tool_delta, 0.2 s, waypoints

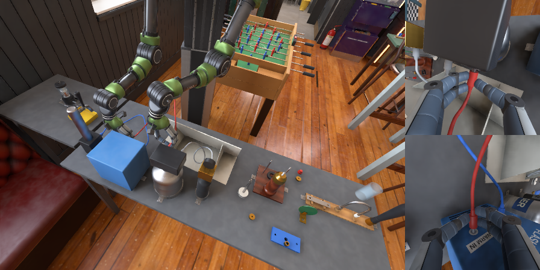R -308 767 586, 51 82 -27, 78 -57 -24, 8, tips 0 -12 144, 12 12 145, -12 14 146. L -81 653 494, 41 87 -29, -85 47 22, 7, tips 0 11 142, 12 -13 146, -12 -13 146. Base. Camera 862, 7 76 65, 100 -10 0

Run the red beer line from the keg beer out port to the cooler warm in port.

R496500501500500500492t500523488i500482492m500480491 L504500501500500500493t500474485i500526486m500525487 B500500500
